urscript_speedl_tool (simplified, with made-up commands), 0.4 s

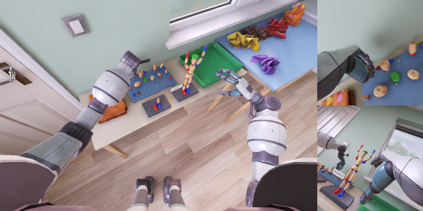R 357 605 467, -66 50 56, -38 -87 33, 119, tips 21 -14 152, 30 130 154, 6 130 154. L -182 709 635, 0 100 0, 48 0 -88, 4, tips 22 -47 152, 34 -71 154, 8 -72 154. Base. Camera 1506, 0 88 47, 100 0 0

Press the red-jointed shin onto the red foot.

right: speedl(in_tool([0.000, 0.000, 0.000, 0.00, 0.00, 0.00]), a=5)
right: rq_move(0)
right: set_thumb([0.000, 0.000, 0.000])
right: set_index([0.000, 0.000, 0.000])
right: set_middle([0.000, 0.000, 0.000])
left: speedl(in_tool([-0.009, 0.165, -0.075, -0.01, 0.00, 0.02]), a=5)
left: rq_move(255)
left: set_thumb([-0.001, -0.006, -0.001])
left: set_index([0.000, 0.000, 0.000])
left: set_middle([0.001, 0.001, 0.001])
set_base([0.000, 0.000, 0.000])
